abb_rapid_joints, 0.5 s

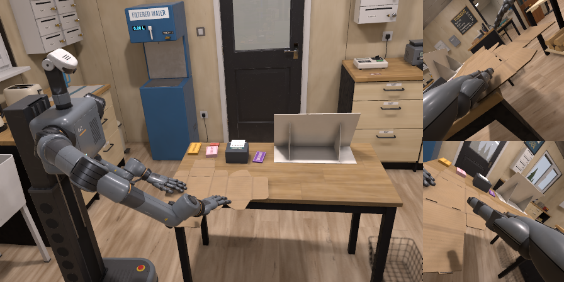R joints 77 58 -118 82 25 21 62, 625 -154 842, 7 21 -97, 54 81 22, 63, tips 106 68 64, 33 143 96, 6 153 101, -22 144 97. L joints -34 12 -39 117 -42 -42 45, 378 101 768, 23 -1 -97, -97 4 -23, 28, tips 58 -104 74, 33 -143 96, 6 -153 101, -22 -144 97. Torso joints 675. Base. Camera 806 -1220 1725, -12 89 -44, 99 9 -8
T_ROB_R: MoveAbsJ [76.7,58.3,-118.2,81.8,24.8,20.9,62.2], vmax, fine, tool0;
T_ROB_R: g_MoveTo 62.9;
T_ROB_R: Set_thumb [105.9,68.2,63.8];
T_ROB_R: Set_index [33.3,142.8,96.5];
T_ROB_R: Set_middle [5.6,152.6,101.3];
T_ROB_R: Set_ring [-21.8,144.0,97.2];
T_ROB_L: MoveAbsJ [-33.7,12.3,-38.9,117.4,-42.1,-41.9,44.9], vmax, fine, tool0;
T_ROB_L: g_MoveTo 27.9;
T_ROB_L: Set_thumb [58.1,-103.5,73.5];
T_ROB_L: Set_index [33.4,-142.9,95.8];
T_ROB_L: Set_middle [5.6,-153.1,101.4];
T_ROB_L: Set_ring [-21.9,-144.3,96.8];
Set_torso [674.8];
Set_base [0.0,0.0,0.0];

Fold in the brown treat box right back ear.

T_ROB_R: MoveAbsJ [76.9,57.9,-118.5,81.2,24.9,21.2,62.5], vmax, fine, tool0;
T_ROB_R: g_MoveTo 96.0;
T_ROB_R: Set_thumb [125.1,19.6,41.2];
T_ROB_R: Set_index [33.0,143.2,95.9];
T_ROB_R: Set_middle [5.6,152.6,101.2];
T_ROB_R: Set_ring [-22.2,143.7,97.8];
T_ROB_L: MoveAbsJ [-31.8,12.4,-38.8,116.9,-37.0,-46.2,42.5], vmax, fine, tool0;
T_ROB_L: g_MoveTo 13.1;
T_ROB_L: Set_thumb [58.0,-103.1,73.5];
T_ROB_L: Set_index [33.6,-142.8,95.9];
T_ROB_L: Set_middle [3.6,-130.2,120.3];
T_ROB_L: Set_ring [-21.8,-143.8,97.3];
Set_base [0.1,0.0,0.0];
